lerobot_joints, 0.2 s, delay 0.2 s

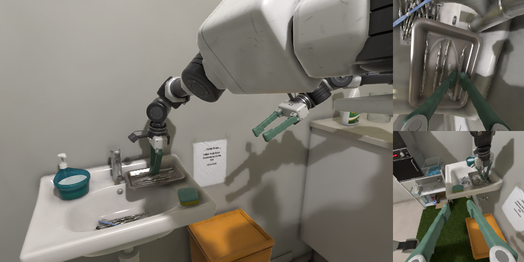R joints 103 24 -85 88 -35 14 -117, 597 95 986, 0 87 -50, 100 0 0, 45. L joints 111 12 -137 18 -52 33 31, 799 434 825, 19 9 -98, 98 8 19, 5. Torso joints 436. Camera -89 581 1236, 90 -33 -28, -35 -94 -2
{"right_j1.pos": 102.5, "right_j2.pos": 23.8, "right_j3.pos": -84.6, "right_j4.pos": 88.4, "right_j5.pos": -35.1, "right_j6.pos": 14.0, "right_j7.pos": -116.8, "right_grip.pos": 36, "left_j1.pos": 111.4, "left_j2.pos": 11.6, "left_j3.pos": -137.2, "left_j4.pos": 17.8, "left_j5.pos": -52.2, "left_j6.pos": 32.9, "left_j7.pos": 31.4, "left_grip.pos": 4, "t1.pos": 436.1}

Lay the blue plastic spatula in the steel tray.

{"right_j1.pos": 102.5, "right_j2.pos": 23.8, "right_j3.pos": -84.6, "right_j4.pos": 88.5, "right_j5.pos": -35.1, "right_j6.pos": 14.0, "right_j7.pos": -116.8, "right_grip.pos": 36, "left_j1.pos": 116.4, "left_j2.pos": 17.3, "left_j3.pos": -125.6, "left_j4.pos": 28.9, "left_j5.pos": -59.8, "left_j6.pos": 20.9, "left_j7.pos": 24.8, "left_grip.pos": 13, "t1.pos": 436.1}
